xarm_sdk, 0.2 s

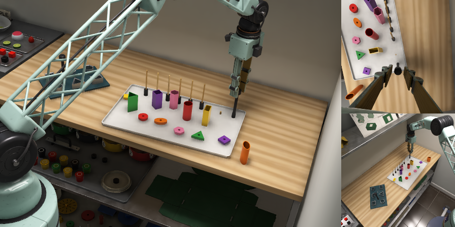R 920 -395 994, 1 0 -100, 97 -25 1, 44. Base. Camera -691 -732 1987, 76 29 -57, 40 -91 7
arm.set_servo_cartesian([920.1, -395.1, 994.1, 179.6, -0.3, 75.4])
arm.set_gripper_position(214)
base.move(0.0, 0.0, 0.0)

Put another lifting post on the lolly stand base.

arm.set_servo_cartesian([920.1, -395.1, 989.1, 179.8, 0.1, 75.4])
base.move(0.1, 0.1, 0.0)
